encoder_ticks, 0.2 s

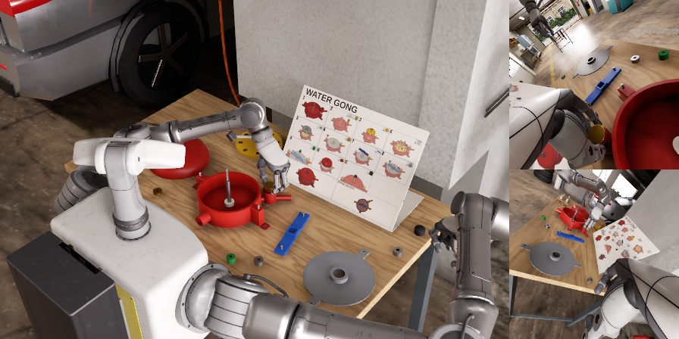R joints 47 78 -33 98 112 -73 -39, 613 -401 174, 0 1 -100, 39 92 1, 24, tips 15 23 122, 17 78 124, 7 47 80, -11 44 72. L joints 56 46 -44 90 95 -82 -47, 657 180 57, -1 9 -100, 8 99 9, 26, tips 15 -27 134, 27 -71 136, 5 -67 134, -11 -46 60. Torso joints 676. Base. Camera -431 -789 1273, 57 54 -62, 67 -74 -3
2584,2940,1676,3169,3320,1222,1599,24,15,23,122,17,78,124,7,47,80,-11,44,72,2686,2571,1551,3077,3126,1120,1511,26,15,-27,134,27,-71,136,5,-67,134,-11,-46,60,676,0,0,2048

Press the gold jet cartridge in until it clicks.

2584,2941,1676,3170,3320,1222,1600,24,14,22,122,17,78,124,7,47,80,-11,44,72,2686,2572,1552,3078,3127,1118,1514,26,15,-28,133,26,-71,136,4,-68,134,-11,-45,61,676,0,0,2048
